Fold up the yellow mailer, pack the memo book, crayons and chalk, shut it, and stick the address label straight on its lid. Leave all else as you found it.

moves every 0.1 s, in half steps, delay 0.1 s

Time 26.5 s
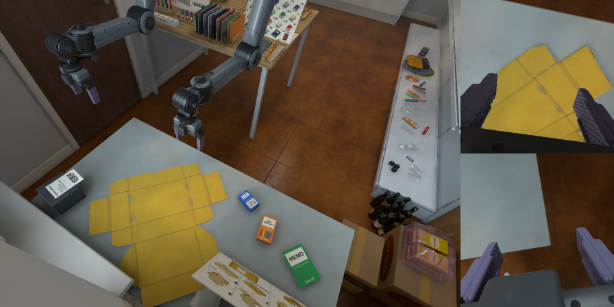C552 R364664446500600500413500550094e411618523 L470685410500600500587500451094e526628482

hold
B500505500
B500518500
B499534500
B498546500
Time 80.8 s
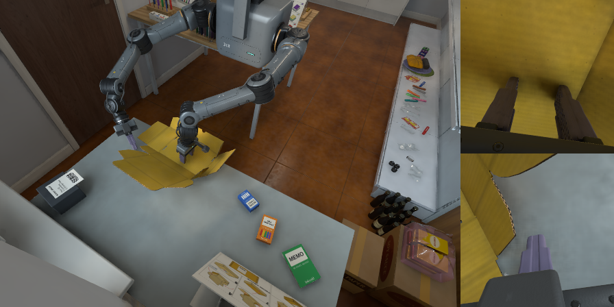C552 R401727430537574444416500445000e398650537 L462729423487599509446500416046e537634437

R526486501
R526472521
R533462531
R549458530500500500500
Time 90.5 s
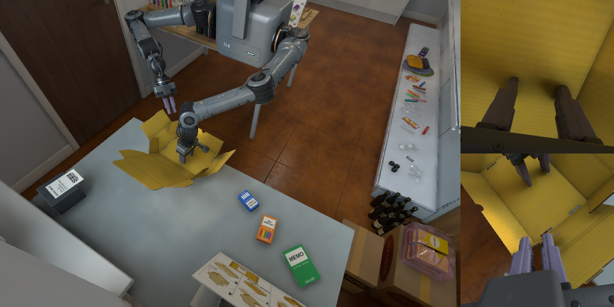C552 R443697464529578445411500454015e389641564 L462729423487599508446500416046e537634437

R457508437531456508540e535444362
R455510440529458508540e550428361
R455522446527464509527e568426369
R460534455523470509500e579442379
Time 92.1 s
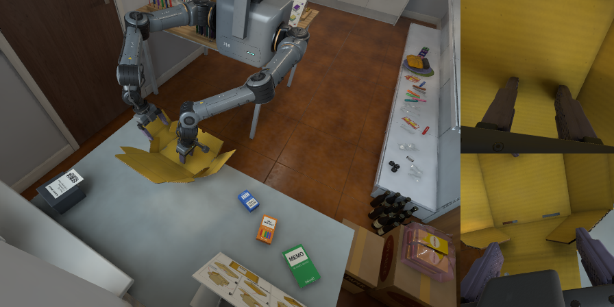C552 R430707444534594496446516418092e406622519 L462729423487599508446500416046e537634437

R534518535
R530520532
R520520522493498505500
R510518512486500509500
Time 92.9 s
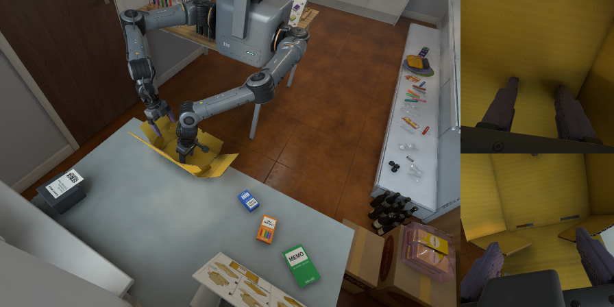C552 R437709450529595488445507417092e399625528 L461729423487599508446500416046e537634437

R514516482489500506500 L504398501
R513518484491500506500 L508398502
R509518494495500505500 L528408503501498506500
L550422504502498513500
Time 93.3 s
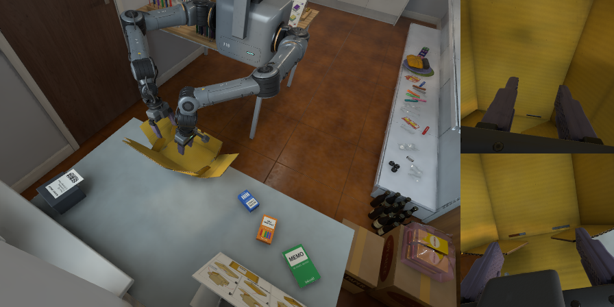C552 R439708446525595481445498416091e400625527 L462710423486599508446500416046e541623435

L577442503504496521500
L589460505503494525500e660500464
Re500502500 L598470507503494527500e665506481
L597472507505494527540
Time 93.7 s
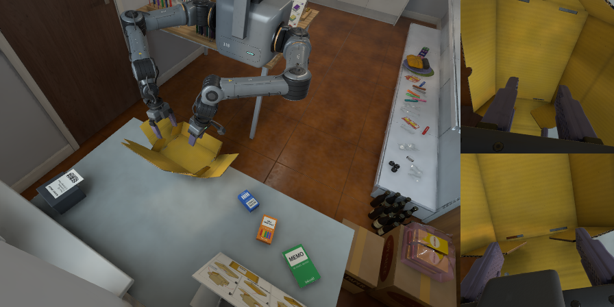C552 R439709445524595480445497416092e400626527 L476696423472596508449493414046e568619426

L598476501505494527540
L597484492505496527540
L597496484504496529540
L596506476504494529529
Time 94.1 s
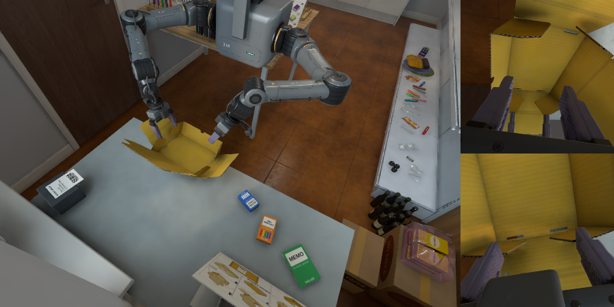C552 R439709445524595481445497416092e400625527 L497690422452587509455484412065e604624429

L595510472503494527500
L594512469503494527500
L592514467504494529500
L586522468504494531500
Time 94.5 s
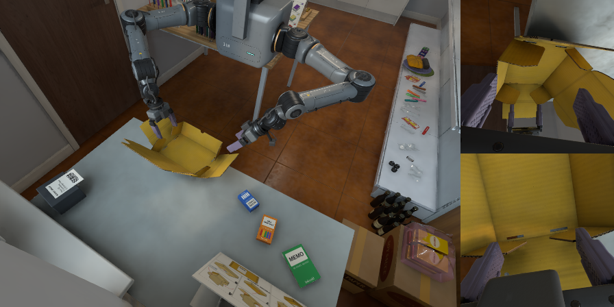C552 R439709445524595481445497416092e400625527 L518691416434575508464477410094e631629443

L555548468504494531500
L522576472504494531500
L497590475502492531500e484530487
L484588479501492529500
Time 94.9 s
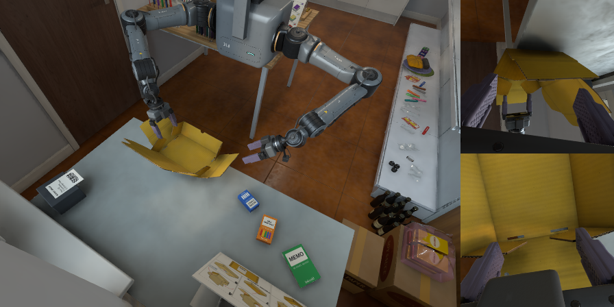C552 R439709445525595481445497416092e400625527 L530699409420559507472473408094e641633452

L488556489501496516500
L496522499
hold
hold
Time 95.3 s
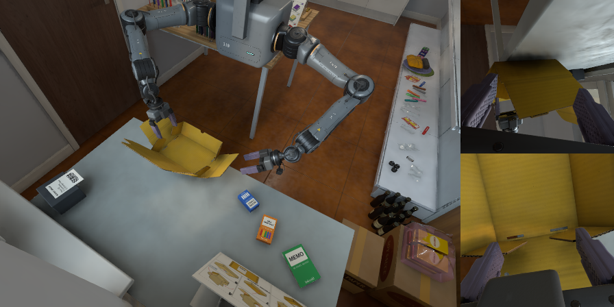C552 R439709445524595481445497416092e400625527 L527713405411545505480470407094e637638449

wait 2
L501502504
hold
L503502505
hold
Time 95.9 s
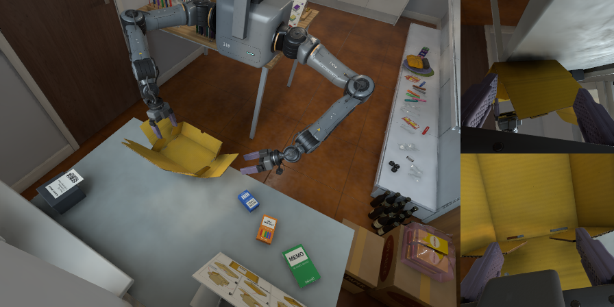C552 R439709445524595481445497416092e400625527 L527713405411545504480470407094e637638448

hold
hold
L461504492495502503500
L420510484489504504500
L404524491
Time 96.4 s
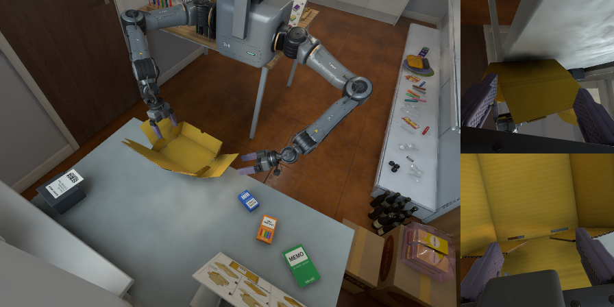C552 R439709445525595481445497416091e400625527 L524714404411545504480469407094e635639447

R502518509500500502500 L413530497494500501497
L430508494482500500500
L446480485465502499485
L460472486456500494500e484484487
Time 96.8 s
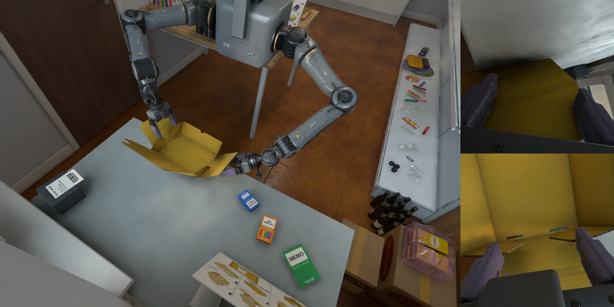C552 R439709445524595480445497417092e400625527 L503716402410543500479456413094e622646439

L471478492451496488478
L479484504452496485500
R505518507500500500486 L483488513452498483496
R504520509 L483488515453500481500
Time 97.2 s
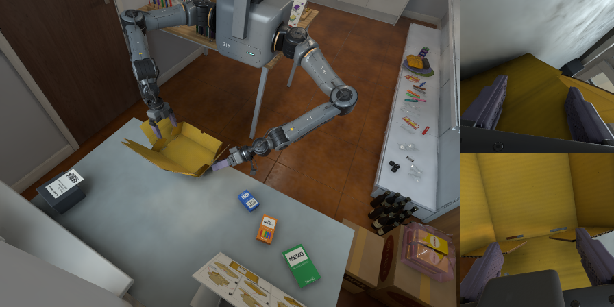C552 R439709445524595480445497417092e400625527 L496711400414548482475430433068e619643437

R506522509502500502466 L483490515456502477500
R506526509502500502500 L480490517458502474500
R506530509500500502460 L482492519459502470497e467486481
R504528509500500502471 L480496519462506466500
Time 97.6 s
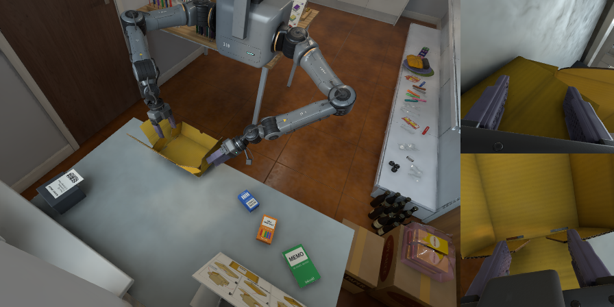C552 R439710445524595480445497417064e400625527 L492709403424554465460418460065e616642435

R504526509500500500474 L476498518466508463500
R505524507 L476500520469508461500
R503520507502500500492 L476502518472508464500
R502524509504500501500 L485504513484506477500
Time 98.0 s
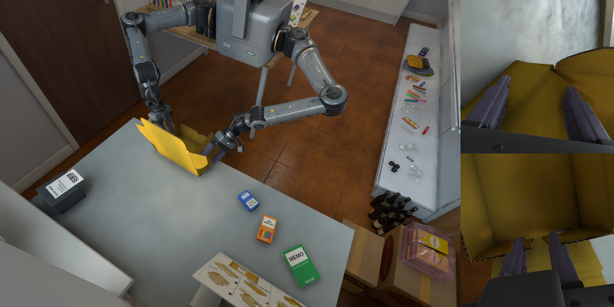C552 R440713446524595479445496417023e400627528 L487708407438563454436425484065e605638430

R503522507504500499496 L495502507496502491500
R503524507505500497500
R503522507505500497500
hold
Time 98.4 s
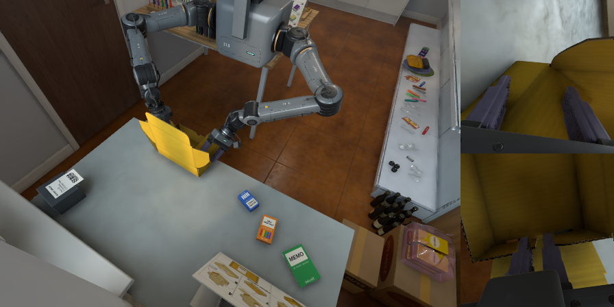C552 R440714446525595481445498417016e400628527 L486708407441565451431429489065e600637428

R501520506504500501500
L499504504500500500500
hold
hold
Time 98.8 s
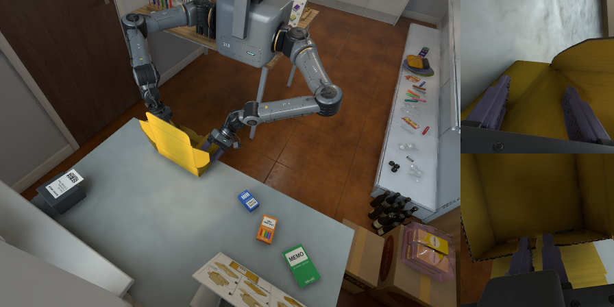C552 R440714446526595482445499417016e401628526 L485708408441564451431428489065e600637428

L500506508494502489500
L498508512490502478503e453486489
L494508511487506471500
L492508509486510469500
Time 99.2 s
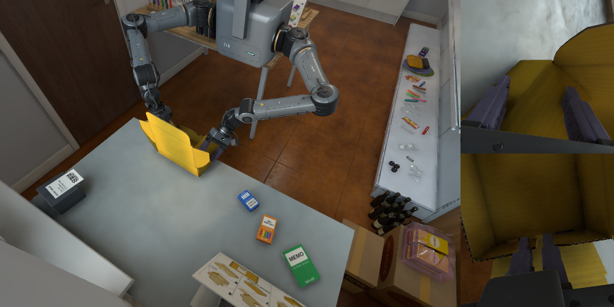C552 R440714446526595482445499417016e401628526 L485709409446567449426434492065e595636427

L493510507488512469500
L493510505488512469496
L495512505490514469500
L495512505490516469493
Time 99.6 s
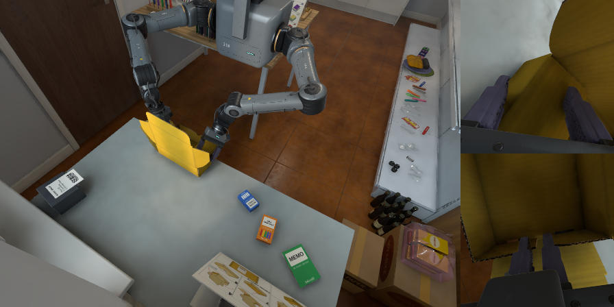C552 R440714446526595482445499417016e401628526 L483711410457572446413452505068e583634426

L497514504491520472500
L499514506491522474496
L499516504490524476500
L499516504492526478496
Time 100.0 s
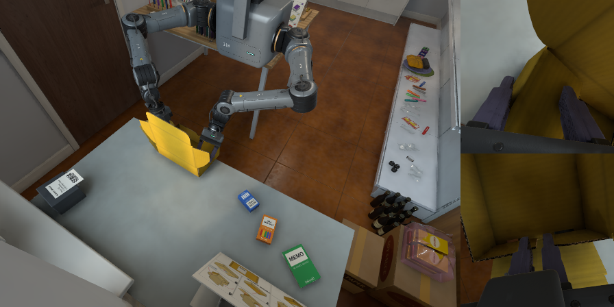C552 R440715446526595482445499417016e401628526 L482713411465577446406474524057e574632426

L499516504492526478500e482486500
L497514504492526480496e482484500
L499514504492526480500
L499514504494528480500
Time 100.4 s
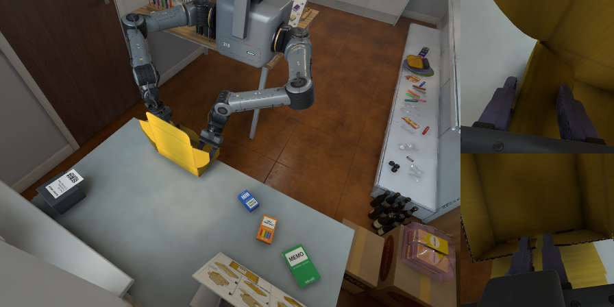C552 R440715446526595482445499417016e401628526 L482716411467579448410491543050e571629426

L500514502494528480500
L502512498491526482500
L506510499491526482500
L508512500491524482463
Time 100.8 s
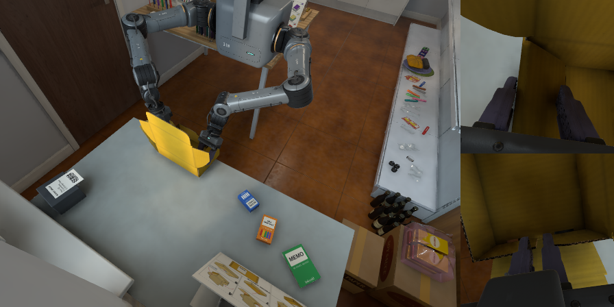C552 R439715446526595482445499417016e401628526 L482718411467580450421506561049e568627426

L511508496494510487500
L513504494497492493500
L516500493499484496500
L513500496499482496500
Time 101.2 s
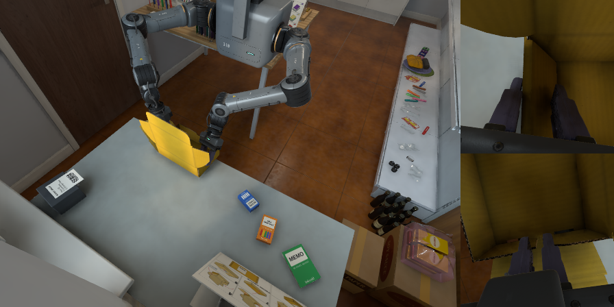C552 R439715446526595482445499417016e401628526 L484719409472581448424515563030e566626426

L513502498499482496500
L515504497495484493500
L513506494493488493500
hold
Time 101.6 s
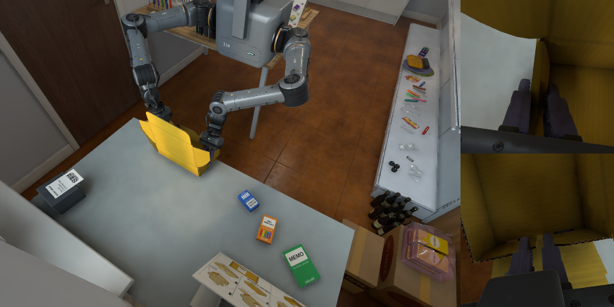C552 R439714446526595482445499417016e401628526 L485718409477581447418513556020e565626427

hold
hold
L505508497497496493505
L505512497
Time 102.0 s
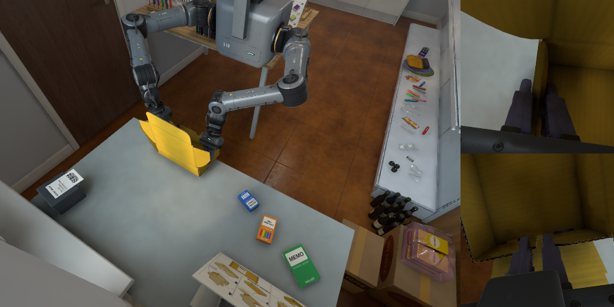C552 R439715446526595482445499417016e401628526 L486718409478581445417515555017e564626427

L507522497
L507528495
L509526498
L511528498
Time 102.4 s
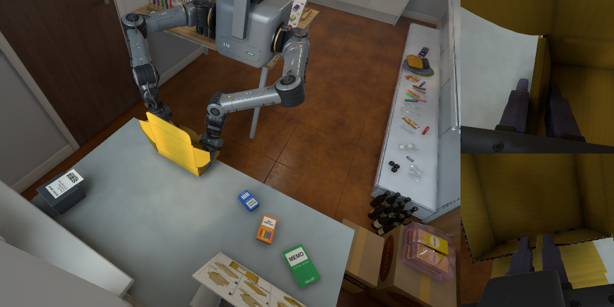C552 R439715446526595482445499417016e401628526 L486721408480581445417516554024e562628427

L513526498
L513522498498500498497
hold
hold
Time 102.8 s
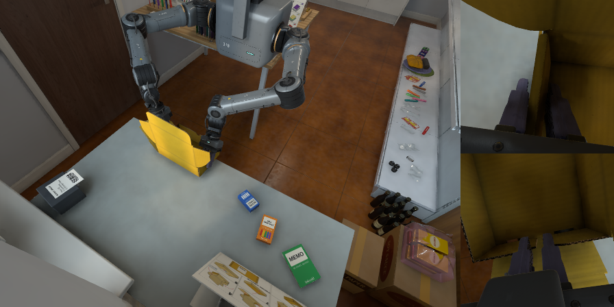C552 R439715446526595482445499417016e401628526 L486723408480581445417516554024e562629427

hold
R505518507
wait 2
L513518498496500497490
L513518498496500497490
L508520500496500497491
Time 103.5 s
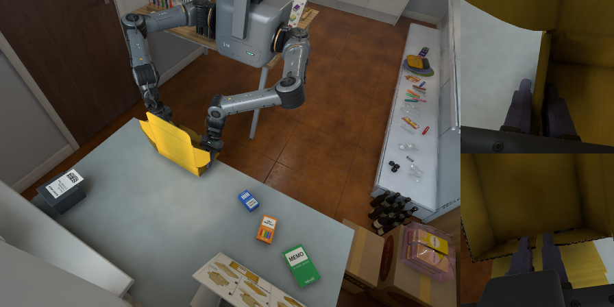C552 R439715446526595482445499417016e401628526 L486723408480582446417515553018e563629427

L508518500
hold
hold
L508518500493500493510
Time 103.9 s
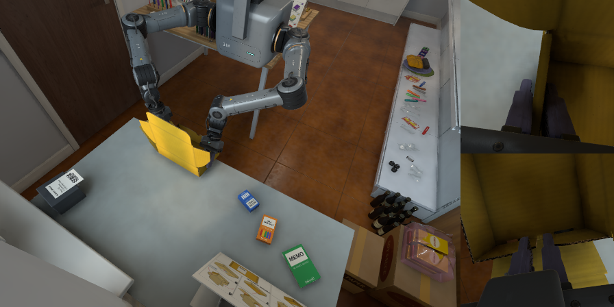C552 R439715446526595482445499417016e401628526 L486723408479582447417513554017e564629427

L508518500493500493504
hold
hold
L506512499
hold
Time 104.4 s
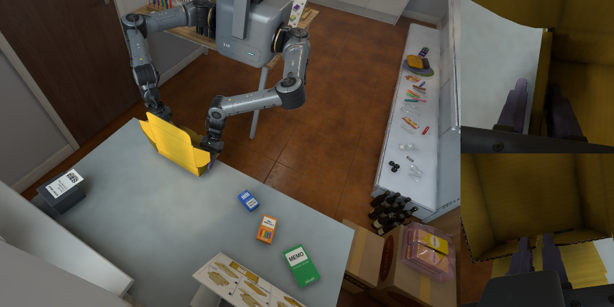C552 R439715446526595482445499417016e401628526 L487724408481582447417515553027e563630427

L506512499
L506516499494500501500
L506518499494500501503
hold
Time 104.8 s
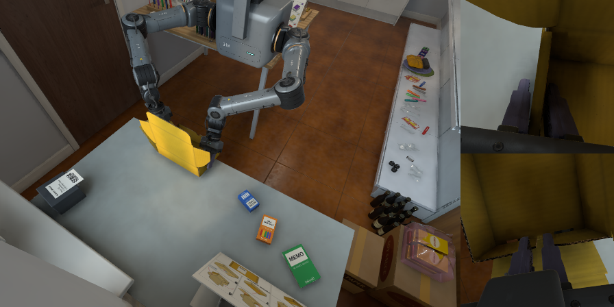C552 R439715446526595482445499417016e401628526 L486724408481582446417516554021e562630427

hold
hold
hold
hold
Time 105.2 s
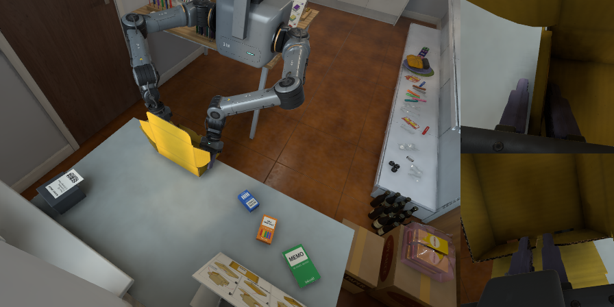C552 R439715446526595482445499417016e401628526 L487725408482583447417517554024e562630427

hold
L502504500498500512500
R502510509 L498496502502500521500e540494492
R502472509 L497486504506500524500
R503430515500500500500 L497482504506500522485
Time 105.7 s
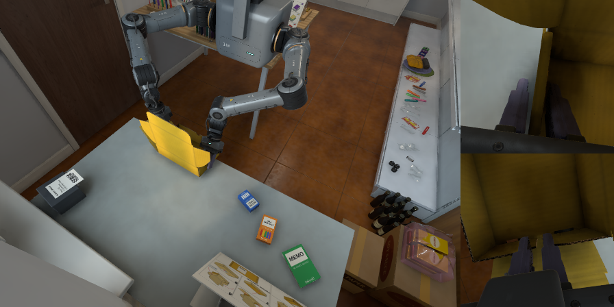C552 R439714446526595482445499417016e400628526 L486724408477583449416510554024e565629426

R492414533489502496500 L495486503503500515500
R478426559477504491500e444482618
R473444578472506488500e442494650
R473456588468506488540
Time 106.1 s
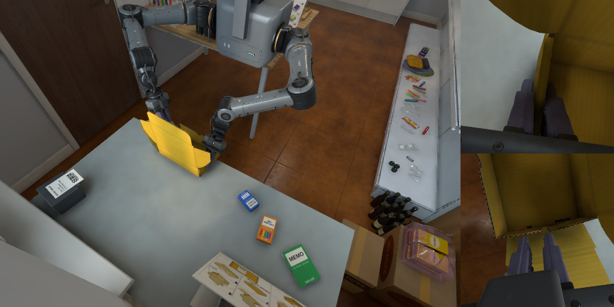C552 R439700451527593476444496417018e393622541 L486721408469582452416500554014e572629426

R463472585466506487540
R451490582466506485540 L500502498500500500495
R440502578466506485540
R436516567466506485540
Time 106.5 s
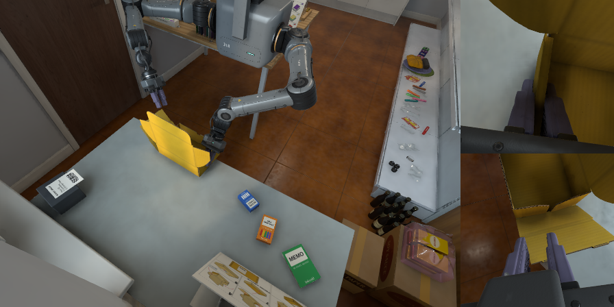C552 R429692472534580450438479424032e388626579 L486721409469582452416500554013e572628426

R442540527462506484540
R452562487458508484536
R464576456460508486500
R476576446466508487500
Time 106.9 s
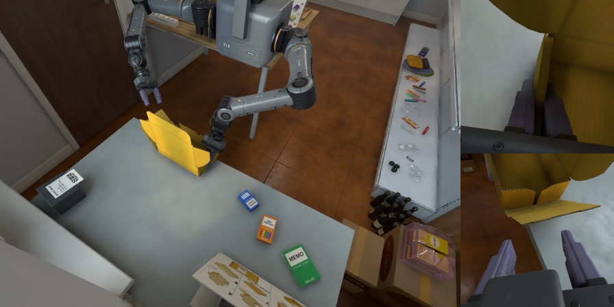C552 R417699479539558428431467436066e393631600 L486721409469582452416500554013e572628426

R489548463479504492500
R499518485
hold
hold
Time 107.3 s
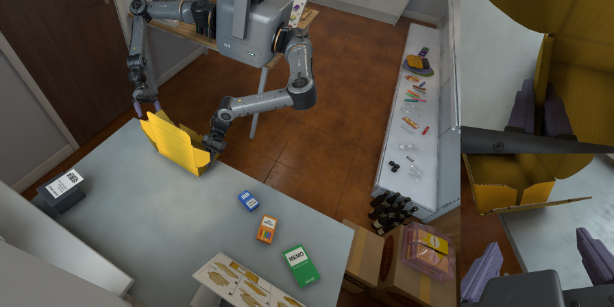C552 R413709472540543419427461444094e391637592 L486721409469582452416500554013e572628426

hold
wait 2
R500500498
hold
R500500500
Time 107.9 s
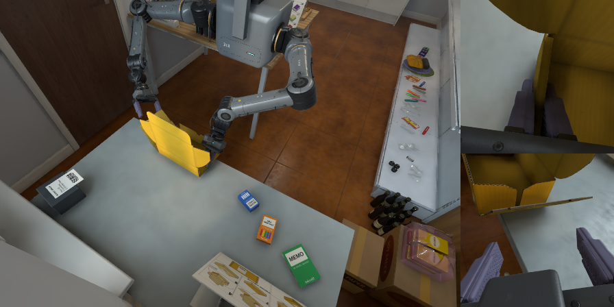C552 R414710471539543419427461444094e391637592 L486721409469582452416500554013e572628426

hold
hold
R521516476e494506468
R540532451
R543536435
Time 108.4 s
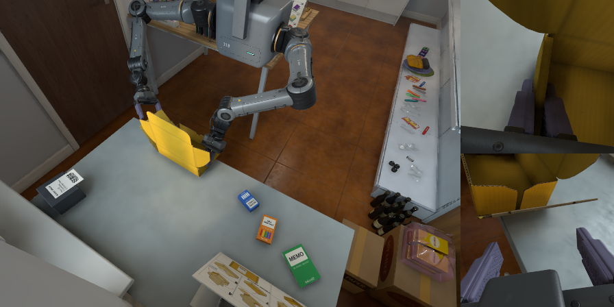C552 R417712468540543419427461444094e390638589 L485721409469582452416500554013e572628426

R535534436500502502496
R520506441495502517500
R510482451490500533484
R505474462490502543500
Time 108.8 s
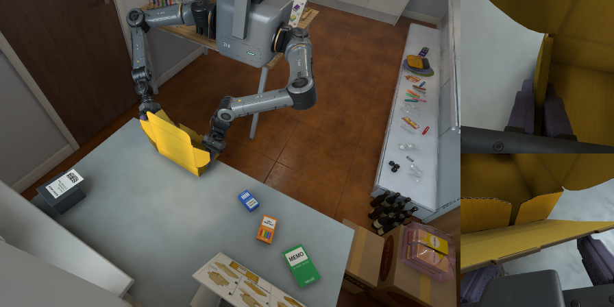C552 R423716454535544417431453445091e389643576 L486721409469582452416500554013e572628426

R509480473493504547487
R514484480495502548500
R517486487497500548496e498490477
R518488489501500549500e500490469
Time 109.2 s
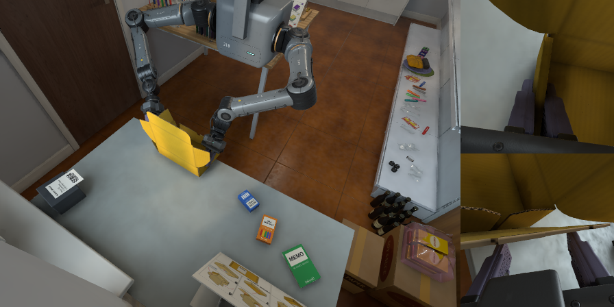C552 R425711448518549415452429449067e389642571 L486721409469582452416500554013e572628426

R519490487503500549500e501494465
R521492486507498548500e502494458
R523492486511496547500e504490448
R523494486514494545500e506484440
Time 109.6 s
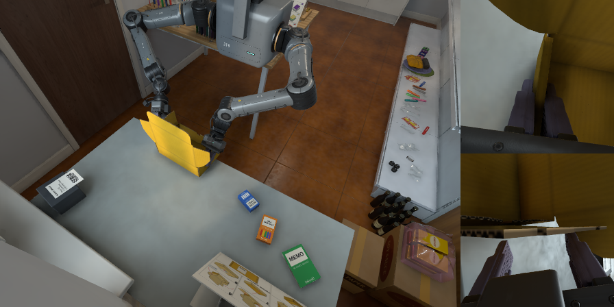C552 R429709445499555417482418446067e389640564 L486721409469582452416500554013e572628426

R523498486518494544497
R525498485522492545500
R525500485523492541500
R521506488524492535500
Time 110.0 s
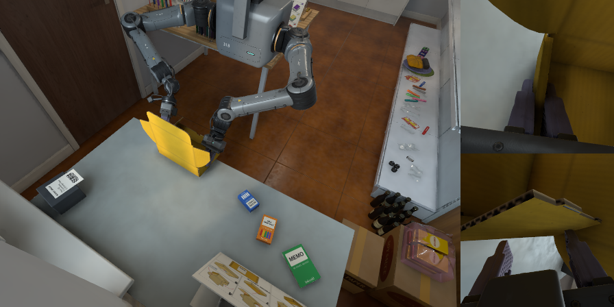C552 R434708442483563424512425435067e391637549 L486721409469582452416500554013e572628426

R516510493524492531503
R511510494525490529500
R509512494525488527500
R509516496526488525500e537488436
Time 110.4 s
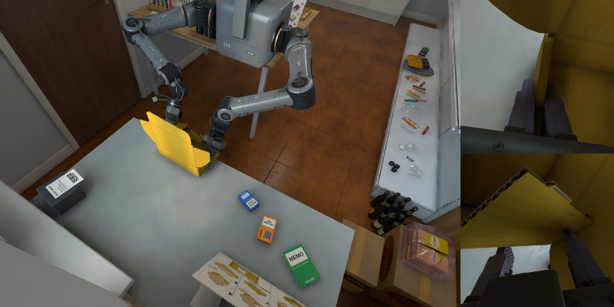C552 R437709440473569433532440426064e397635533 L486721409469582452416500554013e572628426

R509516496526486523495
R507516497526484521500
R506518499527482519491
R506520501523478519500
